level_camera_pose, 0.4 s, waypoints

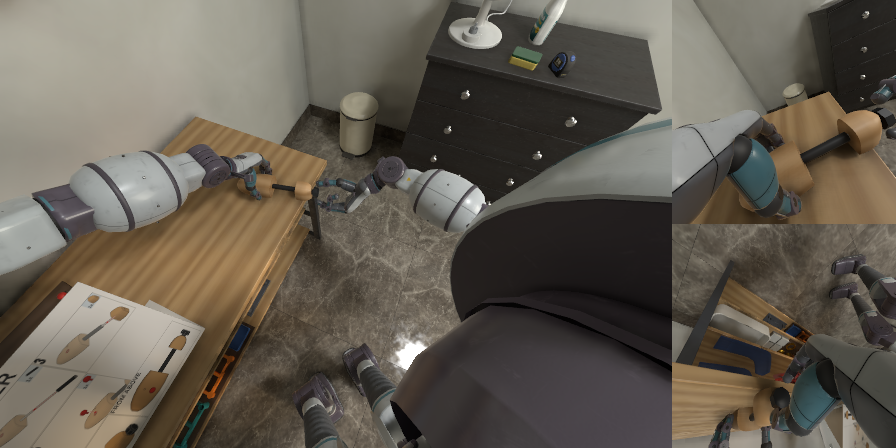R -51 728 488, -98 0 17, -8 88 -48, 29, tips 21 24 153, 22 92 155, 8 54 92. L -253 725 526, 13 99 -3, -18 -1 -98, 75, tips 21 -11 153, 30 -105 155, 6 -107 155. Base. Camera 749, 0 89 46, 100 0 0
R487682372402500517492588452029t500500500i500500500m500500500 L437681381513599497482499402075t500500500i500500500m500500500 B500500500

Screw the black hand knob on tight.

R487682372402500518505596528030i499500500 L437681381513599497482499402060t502460493i500524497m501516498
